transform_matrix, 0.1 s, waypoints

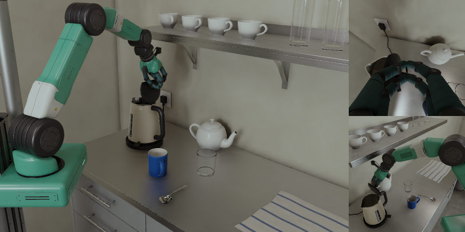R 403 562 312, 28 45 -85, 85 -52 1, 0, tips 18 -6 147, 18 6 147, -18 7 146, -18 -6 146. Camera 440 -973 736, 2 94 -35, 100 -2 1
matrix: 0.439 0.855 0.277 0.403 0.729 -0.519 0.447 0.562 0.525 0.005 -0.851 0.312; gripper: 0.000; thumb: 0.018 -0.006 0.147; index: 0.018 0.006 0.147; middle: -0.018 0.007 0.146; ring: -0.018 -0.006 0.146

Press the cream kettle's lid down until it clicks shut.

matrix: 0.406 0.881 0.245 0.379 0.755 -0.474 0.454 0.586 0.516 0.001 -0.857 0.309; thumb: 0.018 -0.002 0.146; index: 0.018 0.000 0.145; middle: -0.018 0.003 0.145; ring: -0.018 -0.003 0.145
